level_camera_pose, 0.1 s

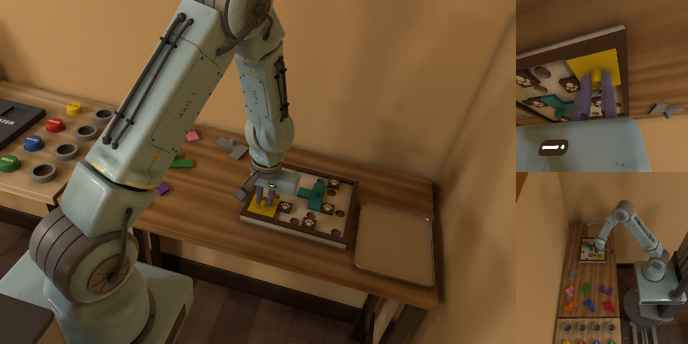R 60 680 705, -1 100 1, -95 -1 32, 14. Base. Camera 726, 5 65 76, 100 -7 0
R515670426499600501405499532014 B500500500

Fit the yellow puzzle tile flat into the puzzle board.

R515670426499600501406499533024
